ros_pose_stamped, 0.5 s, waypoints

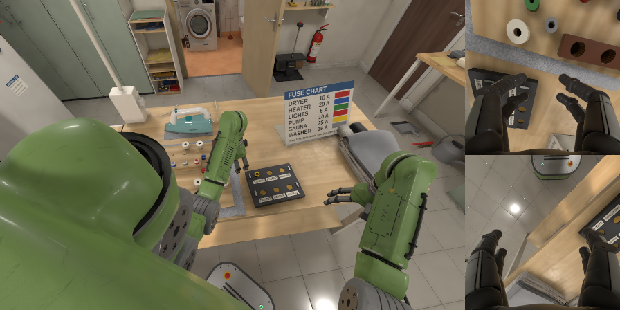R 510 -137 158, 0 0 -100, 0 100 0, 126, tips 18 -74 147, 18 74 147, -18 74 147, -18 -74 147. L 477 310 90, 7 -4 -100, 49 87 0, 51, tips 18 34 146, 18 -34 146, -18 -33 146, -18 33 146. Base. Head 37 53. Camera 92 46 764, 48 37 -80, 60 -80 0
right_pose: {position: {x: 0.5105, y: -0.1373, z: 0.1581}, orientation: {x: 0.000, y: -1.000, z: 0.000, w: 0.001}}
right_gripper: {position: 0.1261}
right_thumb: {thumb_x: 0.0184, thumb_y: -0.0738, thumb_z: 0.1467}
right_index: {index_x: 0.0184, index_y: 0.0736, index_z: 0.1467}
right_middle: {middle_x: -0.0184, middle_y: 0.0736, middle_z: 0.1467}
right_ring: {ring_x: -0.0184, ring_y: -0.0736, ring_z: 0.1467}
left_pose: {position: {x: 0.4766, y: 0.3098, z: 0.0897}, orientation: {x: 0.252, y: 0.967, z: -0.012, w: 0.039}}
left_gripper: {position: 0.0513}
left_thumb: {thumb_x: 0.0185, thumb_y: 0.0336, thumb_z: 0.1465}
left_index: {index_x: 0.0184, index_y: -0.0337, index_z: 0.1464}
left_middle: {middle_x: -0.0184, middle_y: -0.0330, middle_z: 0.1464}
left_ring: {ring_x: -0.0184, ring_y: 0.0332, ring_z: 0.1463}
base: {forward: 0.0000, left: 0.0000, turn_left: 0.000}
head: {pan: 0.648, tilt: 0.920}

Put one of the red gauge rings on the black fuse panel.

right_pose: {position: {x: 0.5118, y: -0.1380, z: 0.1583}, orientation: {x: 0.000, y: -1.000, z: 0.000, w: 0.000}}
left_pose: {position: {x: 0.4081, y: 0.4085, z: 0.0847}, orientation: {x: 0.535, y: 0.842, z: -0.039, w: 0.060}}
left_gripper: {position: 0.0509}
left_thumb: {thumb_x: 0.0185, thumb_y: 0.0340, thumb_z: 0.1464}
left_index: {index_x: 0.0184, index_y: -0.0340, index_z: 0.1464}
left_middle: {middle_x: -0.0184, middle_y: -0.0333, middle_z: 0.1464}
left_ring: {ring_x: -0.0184, ring_y: 0.0335, ring_z: 0.1462}
base: {forward: -0.0003, left: 0.0006, turn_left: 0.000}
head: {pan: 0.647, tilt: 0.920}
